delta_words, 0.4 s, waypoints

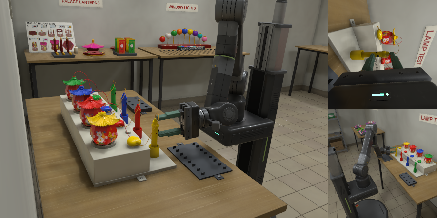R 9 348 802, -93 9 -35, -9 -100 -3, 45. Base. Camera 460, 2 34 94, 100 -5 0

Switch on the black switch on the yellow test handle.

R right 3 down 1 away 1 open 2
